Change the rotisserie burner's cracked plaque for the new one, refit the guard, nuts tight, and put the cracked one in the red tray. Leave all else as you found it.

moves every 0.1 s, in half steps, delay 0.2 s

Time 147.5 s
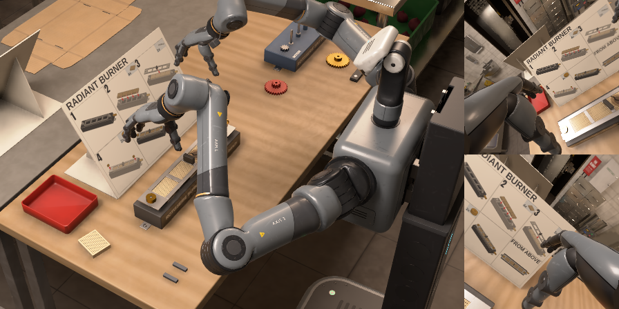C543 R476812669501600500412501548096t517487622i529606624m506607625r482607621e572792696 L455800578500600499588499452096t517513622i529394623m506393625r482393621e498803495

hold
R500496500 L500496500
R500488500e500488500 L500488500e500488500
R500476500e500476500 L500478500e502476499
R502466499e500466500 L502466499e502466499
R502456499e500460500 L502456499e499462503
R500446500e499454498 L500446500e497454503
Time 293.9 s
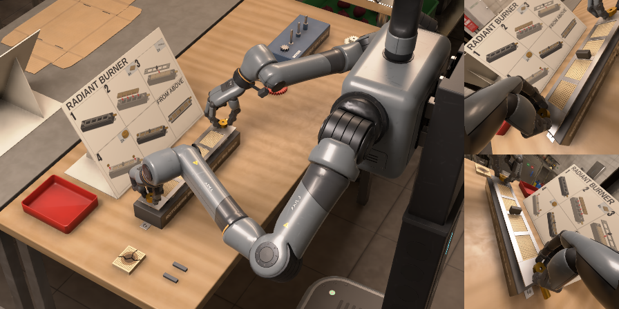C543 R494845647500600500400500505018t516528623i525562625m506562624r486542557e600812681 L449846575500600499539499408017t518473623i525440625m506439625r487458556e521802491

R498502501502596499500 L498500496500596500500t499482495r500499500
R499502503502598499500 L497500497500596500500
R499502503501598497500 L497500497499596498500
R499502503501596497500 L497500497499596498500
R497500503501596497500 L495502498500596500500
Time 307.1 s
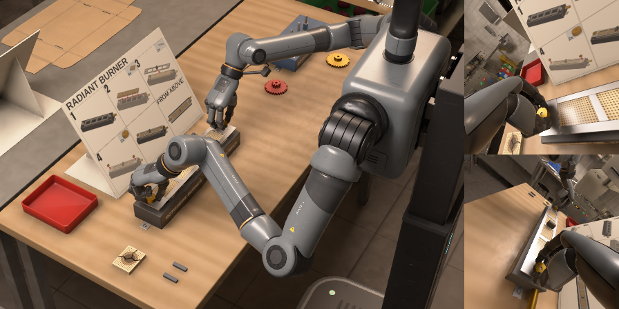C543 R495846647500600500427500432017t516528623i525561625m506563624r487542557e597800691 L449846575500600500593500464017t517472623i525439624m506438624r487459558e530814498

R496500502501596502500 L499498498502594499500
R496500502501596502500 L497498499500596500500e448446486
R496500502500596500500 L497498497500596500500
R497500503500596500500 L497498497502594499500
R497500503502596499500 L497498497502596499500
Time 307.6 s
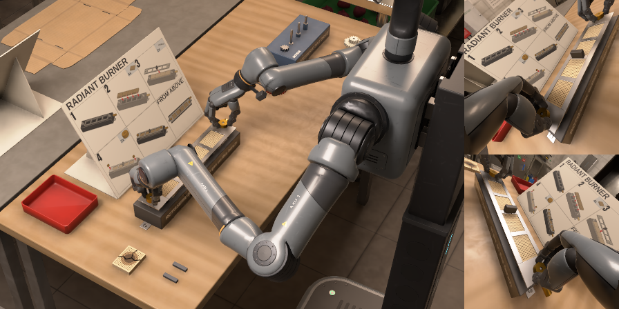C543 R494846647500600500401500514017t516528623i525561625m506563624r487542557e599815677 L450846574500600499531499405017t518472623i525439624m506437624r487458557e518799491

R497500503502596499500 L497498499500596500500
R498500505502596499500 L497498499500596500500
R500500504501596497500 L497498499500596500500
R500500504501596497500 L497498499497596499500
R500500504501574497500 L497498499497576499500
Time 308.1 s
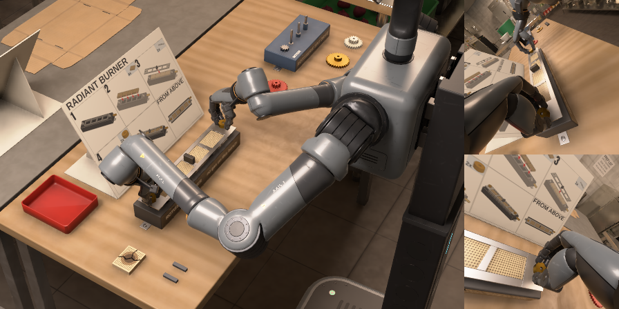C543 R494845647499600500441500581017t516528623i525561624m506562624r487542557e590822660 L450846574500600500453500412017t518471623i525439624m506437624r487458556e506795502

R501500502501536497500 L498496501499538498500
L498496501t499483495i499509497m500511496r500499500
R501500502
R501500502501500497500 Lt499485496i499508498m500510496
Lt500483495i499509497m500511495
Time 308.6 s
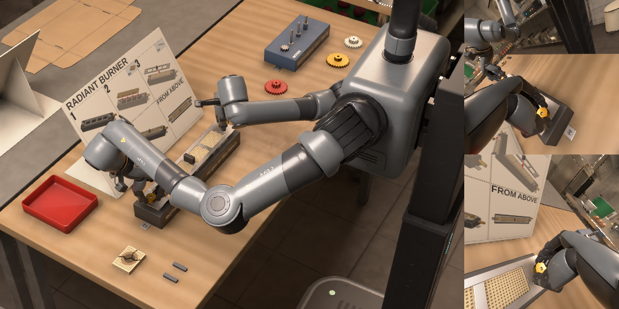C543 R494845648499600500489500599017t515527623i525560624m506562624r487542557e580822647 L449846573501600500415501447017t518471623i525438624m506437624r486458556e498792514

hold
R501500502499494498500t502511498i500496499m500496499 L498498501499494503500t500491498i500504499m500506498
R501500502500484500500t501500500i500499500m500499500 L498498501499484503500t500500499i500499500m500500501
R501500502502462499500t500499500i500501500m500501500 L498498501500462500500t500501500m500499500
R500500500501434497500t500499500i500502500m500502500 L497498503500434500500t500501500i500498500m500498500
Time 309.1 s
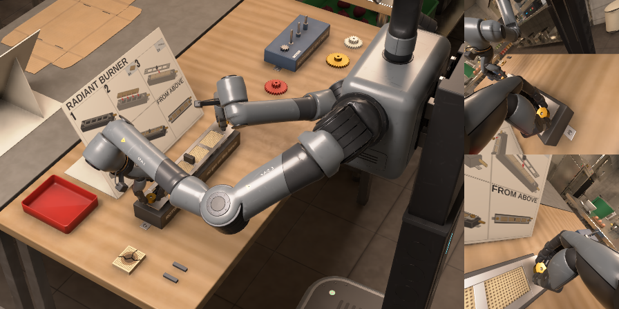C543 R494845648500600500487500599018t516527624i525561624m506562624r487542557e581823648 L449846573500600500417500444018t517472623i525438624m506437625r486457556e498792513

R501500497499414498500t499499500i500502500m500503500 L499500503500414500500t500502500i500498500m500498499
R504502498500406500500t499499500i500503500m500504500 L500498500502406499500t500503500i500498500m500497500
R504500498500406500500t500497499i501507500m500505500r500499504e558484579 L501498502502406499500t500504500i500495500m500495500r500502504
R503500497499404498500m500505500r500499505 L501500502500408500500r500503506
R501500497499404498500t501500500r500498506 L498500501500408500500t500501500r500502507
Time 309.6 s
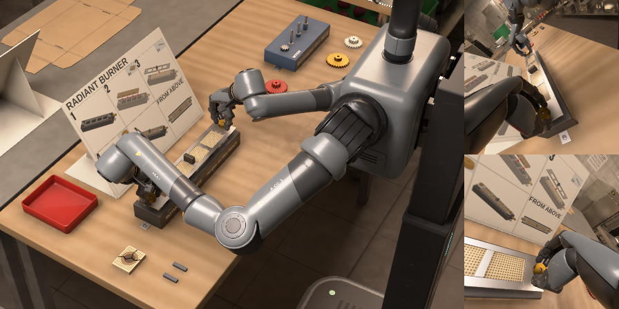C543 R494845647500600501427499569025t516523624i525564625m506566624r487542557e594822664 L449845574501600500471500404025t517475623i525434625m506433625r486457557e510796497

R502502499500406500500i500502500r500499506 L498500501503406501500r500501506e557522466
R500500500500406500500 L500500500503406501500r500500504
R501500502500404500500t500501500 L501500502501408502500
R501500502497406499500 L499502503500408500500r500500501e542560525
R501500502497406499500r500500501 L499502503500406500500r500500501
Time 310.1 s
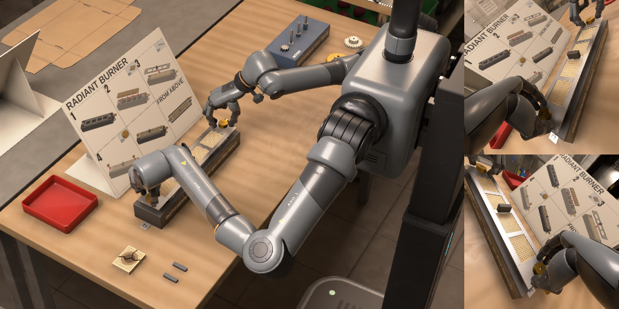C543 R494845647500600501400500497031t517523624i526570625m506570624r487540565e601813680 L449845574501600500548500412031t517477623i526430625m506430625r487460565e522800489

R501500502497406499500 L498502501498406501500
R501498502499406498500 L497502499498406501500
R501498502499406498500 L499502498498406501500
R502498499497404499500 L500502500497406499500
R502498499497404499500 L500502500497406499500
